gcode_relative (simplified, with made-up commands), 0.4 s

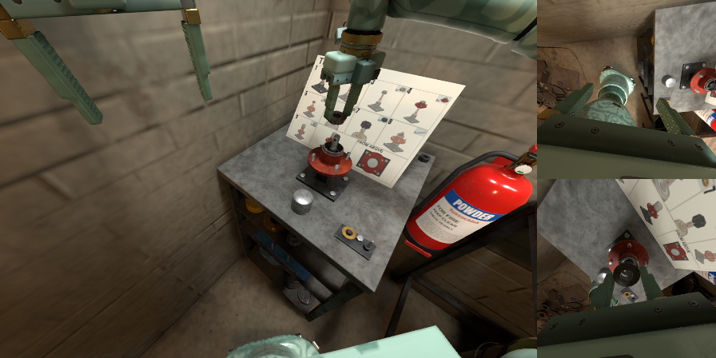R 555 -251 224, 0 0 -100, 18 -98 0, 45. L 406 82 344, 1 -1 -100, 30 -95 1, 110. Base. Camera 178 -14 431, 67 -12 -73, -17 -98 0

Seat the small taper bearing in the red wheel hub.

T1 G91 G1 X-31.0 Y-7.1 Z-3.1 A0.1 B-0.1 C3.5 S34.5
